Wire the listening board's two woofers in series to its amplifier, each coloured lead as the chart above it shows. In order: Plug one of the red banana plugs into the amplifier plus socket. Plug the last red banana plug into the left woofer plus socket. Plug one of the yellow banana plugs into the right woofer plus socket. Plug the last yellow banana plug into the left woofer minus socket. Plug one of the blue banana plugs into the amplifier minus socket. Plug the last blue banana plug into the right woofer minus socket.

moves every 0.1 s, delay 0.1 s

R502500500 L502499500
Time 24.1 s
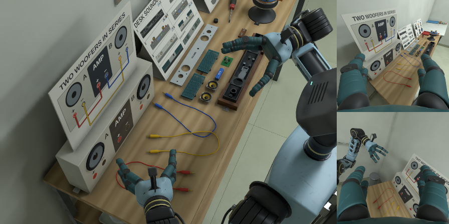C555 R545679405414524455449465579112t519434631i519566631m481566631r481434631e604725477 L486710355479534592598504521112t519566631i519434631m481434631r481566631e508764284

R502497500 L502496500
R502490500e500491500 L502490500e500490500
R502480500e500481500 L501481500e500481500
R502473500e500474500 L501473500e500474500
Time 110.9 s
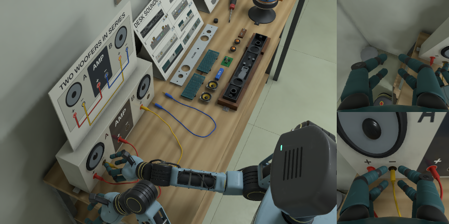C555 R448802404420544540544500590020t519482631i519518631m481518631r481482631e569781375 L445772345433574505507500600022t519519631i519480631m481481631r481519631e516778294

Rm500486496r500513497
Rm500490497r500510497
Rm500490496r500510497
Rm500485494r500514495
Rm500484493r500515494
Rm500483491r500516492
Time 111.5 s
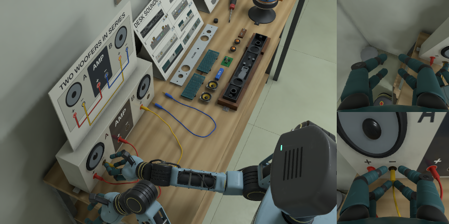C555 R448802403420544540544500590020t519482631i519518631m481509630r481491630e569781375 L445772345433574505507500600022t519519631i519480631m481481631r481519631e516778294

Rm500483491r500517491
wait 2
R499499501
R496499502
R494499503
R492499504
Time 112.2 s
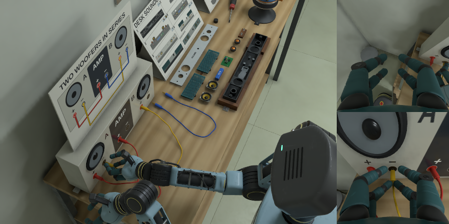C555 R448802404420544540544500590020t519482631i519518631m481509630r481492630e569781375 L445771345433574505507500600022t519519631i519480631m481481631r481519631e516778294

R491499505
R490499506
R490499506m500492497r500507497
R491500505m500487495r500512495
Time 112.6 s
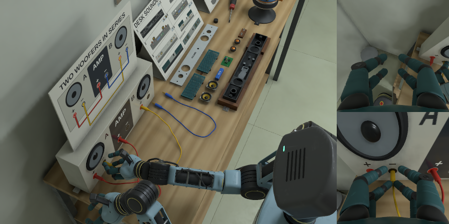C555 R446802404420545540544500590020t519482631i519518631m481509630r481491630e567780376 L445771345433574505507500600022t519519631i519480631m481481631r481519631e516778294

Rm500485494r500514494
Rm500485493
hold
Rm500484492
hold
R495500503
R498500502
R501500500
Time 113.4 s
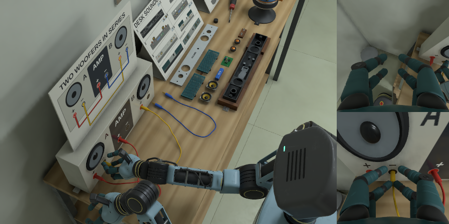C555 R446802405420545540544500590020t519482631i519518631m481508629r481492629e565780376 L445771345433574505507500600022t519519631i519480631m481481631r481519631e516778294

R504499499
R506499498
R506499498
Rm500491497r500511496
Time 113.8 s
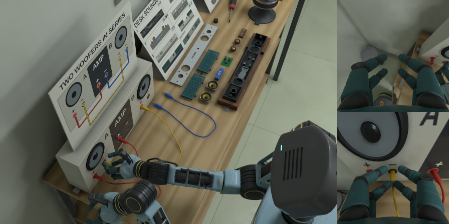C555 R446802404420544540544500590020t519482631i519518631m481508629r481491630e567780375 L444772345433574505507500600022t519519631i519480631m481481631r481519631e516778294

Rm500486495r500515494
Rm500485494r500516492
Rm500483491r500517491
Rt500499500i500501500m500502498r500498498
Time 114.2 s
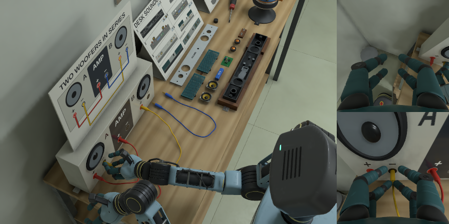C555 R447802404419544540544500590020t519482631i519518631m481508631r481491631e568781375 L444772345433574505507500600022t519519631i519480631m481481631r481519631e516779294

Rm500514500r500487500
R502500499m500516500r500486500
Rm500511501r500490501
Rm500502501r500498501
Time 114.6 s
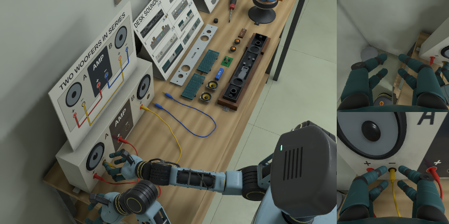C555 R447802404419544540544500590022t519481631i519519631m481520630r481480631e568781375 L445771345433574505507500600022t519519631i519480631m481481631r481519631e517779294

Rr500502500
R501497499
R506489497
R513480498500500499500m500499500r500501500e509503505
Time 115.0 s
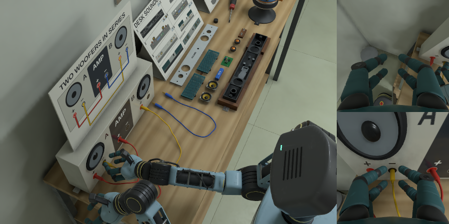C555 R447802404420544540544500590022t519481631i519519631m481520631r481480631e568781375 L444772345433574505507500600022t519519631i519480631m481481631r481519631e516778294

R521475510498501496500
R526476525496501493500
R528483541494502489500
R527490552493502487500
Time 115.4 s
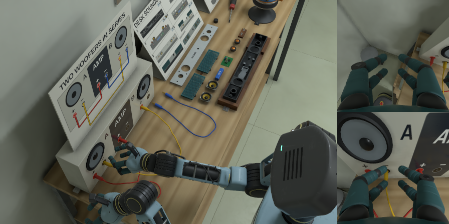C555 R454794408422549539545500589022t519481631i519519631m481519631r481481631e571782378 L445771345433574505507500600022t519519631i519480631m481481631r481519631e517778294

R526496558493503486500e498493536
R526497560493503488500
R527498559494503490500
R529498558496503494500
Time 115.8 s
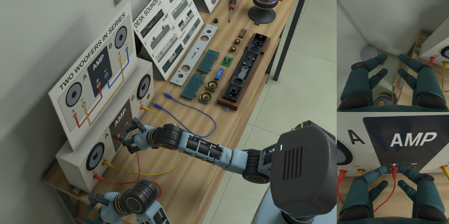C555 R463793428432563537548500588022t519481631i519519631m481519631r481481631e572780389 L444772345433574505507500600022t519519631i519480631m481481631r481519631e516778294

R529499557499503498500
R530501557501503501500e519496524
R530502557504503505500e524498521
R531502557506503509500e529499518
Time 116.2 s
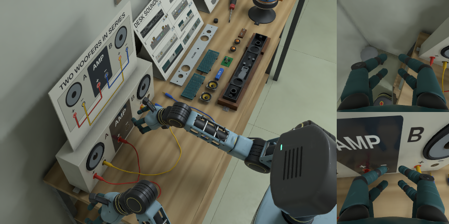C555 R471793446435566538550501586022t519481631i519519631m481519631r481481631e575778398 L445771345433574505507500600022t519519631i519480631m481481631r481519631e517778294

R532502556509503512500e532500513
R533505555510503514500e532499510
R531512551510504514500e528499508
R527520545509504513500
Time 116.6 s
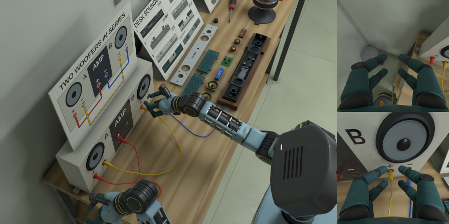C555 R483795468428552546553500585022t519481631i519519631m481519631r481481631e586778404 L445771345433574505507500600022t519519631i519480631m481481631r481519631e516778294

R519527531507503509500
R511528517504503506500
R505521505
R502511500501501501500
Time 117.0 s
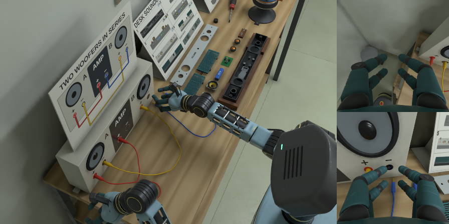C555 R488803480425541551557500583022t519481631i519519631m481519631r481481631e592778406 L445771345433574505507500600022t519519631i519480631m481481631r481519631e516779294

hold
hold
hold
hold
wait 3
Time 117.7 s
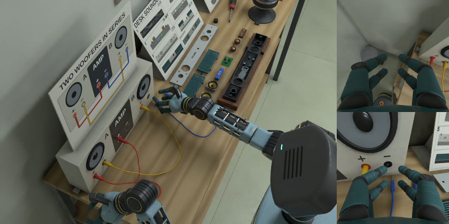C555 R489805480425540552557500582022t519481631i519519631m481519631r481481631e592778405 L445771345433574505507500600022t519519631i519480631m481481631r481519631e516779294

R500498498
R499498498
hold
R500498498
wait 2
R500503499t500503500i500496500m500496500r500503500
